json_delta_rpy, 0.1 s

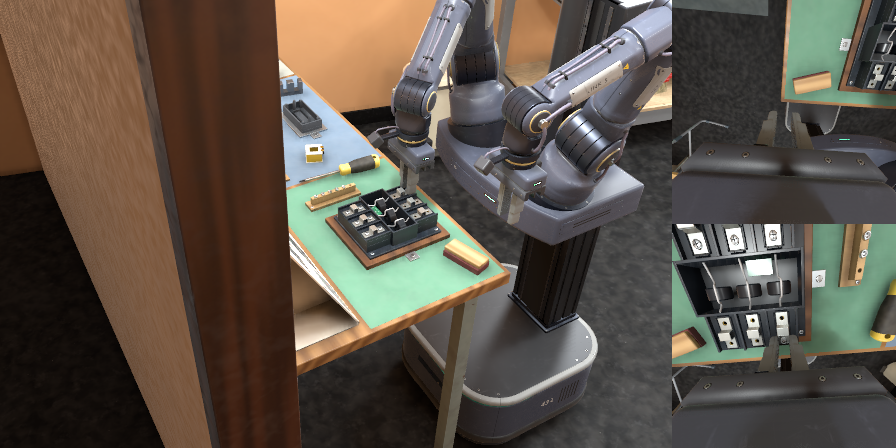R 382 16 927, 0 -1 -100, 1 -100 1, 15. L 341 289 1027, 0 0 -100, -1 -100 0, 20. Base. Camera 1146 1092 1915, -36 -67 -64, -88 48 0

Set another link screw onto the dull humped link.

{"right": {"position": {"x": 2.6, "y": -2.2, "z": 6.3}}}
